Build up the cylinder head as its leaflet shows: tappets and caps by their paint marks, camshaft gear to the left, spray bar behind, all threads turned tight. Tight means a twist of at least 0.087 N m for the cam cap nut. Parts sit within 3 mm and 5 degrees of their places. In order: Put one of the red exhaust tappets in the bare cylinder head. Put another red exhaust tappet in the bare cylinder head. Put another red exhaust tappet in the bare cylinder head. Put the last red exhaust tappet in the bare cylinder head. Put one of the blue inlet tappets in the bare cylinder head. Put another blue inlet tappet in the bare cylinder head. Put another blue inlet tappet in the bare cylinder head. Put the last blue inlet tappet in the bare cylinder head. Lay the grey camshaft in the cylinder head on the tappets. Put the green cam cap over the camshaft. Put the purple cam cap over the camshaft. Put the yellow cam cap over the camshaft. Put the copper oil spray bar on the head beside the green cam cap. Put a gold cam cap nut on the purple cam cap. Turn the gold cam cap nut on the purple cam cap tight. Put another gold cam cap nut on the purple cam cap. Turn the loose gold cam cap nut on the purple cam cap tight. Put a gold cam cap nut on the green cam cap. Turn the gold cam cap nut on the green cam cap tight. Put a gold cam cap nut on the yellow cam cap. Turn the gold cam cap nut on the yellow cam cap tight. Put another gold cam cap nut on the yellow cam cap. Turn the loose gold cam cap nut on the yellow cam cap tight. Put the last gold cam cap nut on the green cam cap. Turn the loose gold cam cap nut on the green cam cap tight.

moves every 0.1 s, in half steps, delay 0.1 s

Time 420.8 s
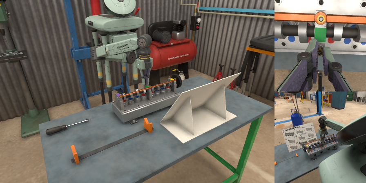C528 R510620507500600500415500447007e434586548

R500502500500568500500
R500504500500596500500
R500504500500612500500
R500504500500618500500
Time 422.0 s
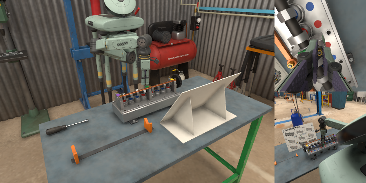C528 R510620507500600500502500600006e434576553

R500504498500618500500e501508496
R500504498500620500500e502504498
R500504498500620502500e502504498
R500504498500618502500e502498500
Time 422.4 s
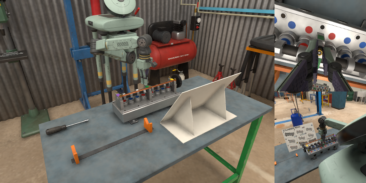C528 R510620507500600500577500564006e434576553

R500504498500618500500e500502498
R500504498498618500500e498500500
R500504498500618500500e500504498
R498504498500618500500e500500500
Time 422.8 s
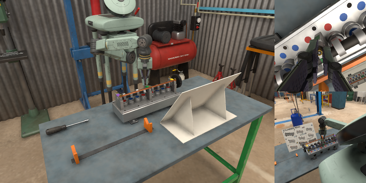C528 R510620507500600500599500483006e434576552

R498504498500618500500e500500500
R498504498500620502500e500498502
R498504500500612500500
R498504500500592500500e500500500
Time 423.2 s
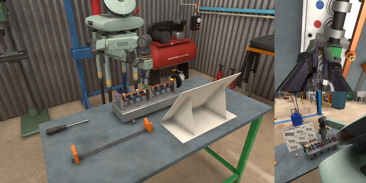C528 R510620507500600500552500414006e434575553

R498504500500568500500e499510494
R500504500500534502500
hold
R500504500500500500500
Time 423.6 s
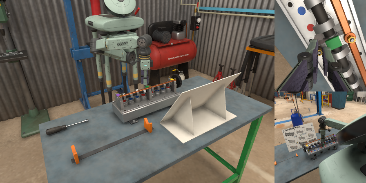C528 R510620507500600500504500400006e434575553

hold
R500500500500500500500
hold
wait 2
R500500500500500500508
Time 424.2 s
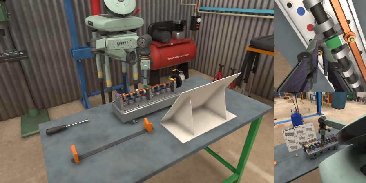C528 R510620507500600500503500400006e434575553

hold
hold
hold
R500502500500492500500
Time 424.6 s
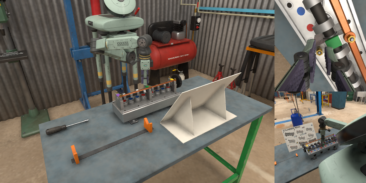C528 R510620507500600500503500400014e434575553

R500504500500466500500
R500504502502438500500
R500502502502410500500
R500502500500392500500
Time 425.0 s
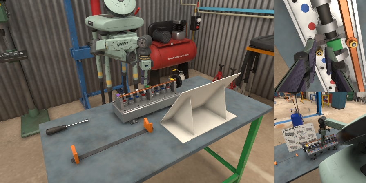C528 R510621507500600500526500403014e434577552

R500500500500382500500
R500500500500382500500
R500500500500380500500e501512494
R500502500500380500500
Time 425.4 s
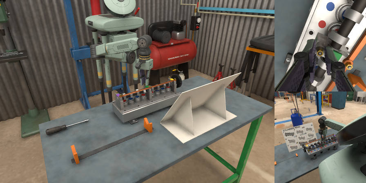C528 R510621507500600500587500451014e434584549

R498500500500382500500e500496502
R500502500500382500500
R500498500498380500500e500494502
R500500500500378500500e498496502
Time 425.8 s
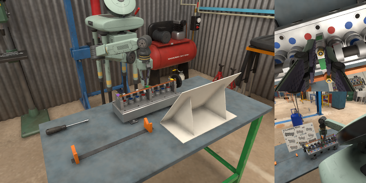C528 R510621507500600500594500534014e434585548

R500500500500382500500e500498500
R500500500500382500500e502498500
R500500500500380500500
R500500500500380500500e500494502
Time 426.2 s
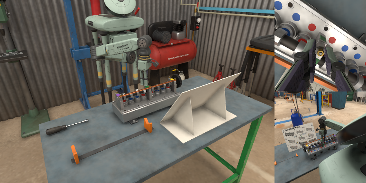C528 R510621507500600500535500594014e434585548

R500502500500380500500
R500498500500378500500e499492504
R500500500500380500500e500498502
R500498500500382500500e498498502
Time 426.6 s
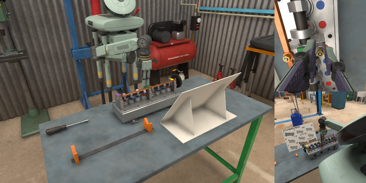C528 R510621507500600500451500587014e434585548

R500502500500380500500e500500500
R500502500500380500500
R500500500500382502500e500496502
R500500500500384500500
